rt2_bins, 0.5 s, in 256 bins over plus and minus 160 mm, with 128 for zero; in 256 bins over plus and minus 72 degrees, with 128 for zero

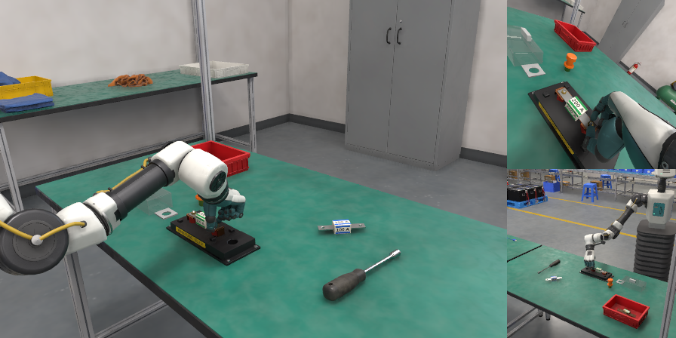R 577 -387 40, 4 17 -98, 98 16 6, 3, tips 17 34 106, 18 60 108, 6 43 72, -10 40 63, -22 40 57. Base. Camera -122 -950 513, 78 51 -35, 53 -84 -4

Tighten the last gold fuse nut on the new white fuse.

0 130 129 127 123 119 183 255 129 131 127 129 123 126 128 129 127 128 128 128 128 127 129 128 128 128
